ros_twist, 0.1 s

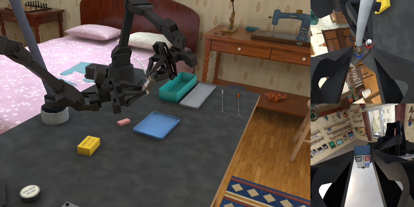R 350 2 982, 84 52 15, -54 82 20, 24. L 367 44 1012, -26 -86 -44, 24 38 -89, 26. Camera 676 -846 1373, -28 86 -43, 94 33 4

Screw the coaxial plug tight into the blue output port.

right_twist: {linear: {x: 0.000, y: 0.000, z: 0.000}, angular: {x: 0.00, y: 0.00, z: 0.00}}
right_gripper: {position: 0.014}
left_twist: {linear: {x: -0.007, y: -0.003, z: -0.012}, angular: {x: -1.15, y: 1.77, z: 0.42}}
left_gripper: {position: 0.026}
